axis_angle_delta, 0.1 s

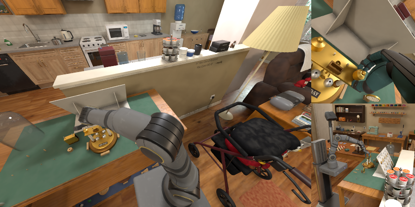R 456 270 165, -1 -1 -100, 100 -8 -1, 27, tips 14 19 104, 21 58 105, 6 59 105. Base. Camera 16 129 660, 68 -27 -68, -37 -93 0

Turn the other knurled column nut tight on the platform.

position: 0.0 0.0 0.1; rotation: 0.01 -0.01 1.00 32.0; gripper: 2.7; thumb: -0.1 0.0 0.0; index: -0.1 0.1 0.0; middle: 0.0 0.0 0.0
base: 0.0 0.0 0.0
